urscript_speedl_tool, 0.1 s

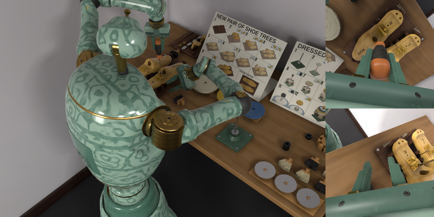R -24 1022 1170, -77 62 14, -27 -51 81, 33. L -72 895 1303, -1 100 0, -98 0 21, 29. Base. Camera 1982, -4 71 71, 100 6 0

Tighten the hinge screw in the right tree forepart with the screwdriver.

speedl(in_tool([0.000, 0.000, 0.000, 0.00, 0.00, 0.00]), a=5) # right
rq_move(179) # right
speedl(in_tool([0.000, 0.001, 0.032, 0.02, -0.03, -0.22]), a=5) # left
rq_move(211) # left
set_base([0.000, 0.000, 0.00])
